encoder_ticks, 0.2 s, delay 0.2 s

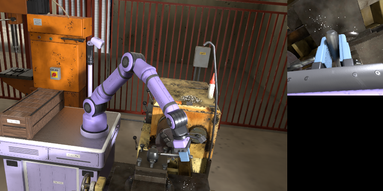R joints 32 36 -17 84 27 46 -44, 795 -556 1161, 33 -9 -94, -28 -96 0, 17. Camera 652 -1535 1810, -7 93 -35, 99 10 8
2413,2462,1858,3002,2353,2572,1543,17

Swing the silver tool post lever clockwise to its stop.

2393,2486,1771,2979,2354,2559,1734,10
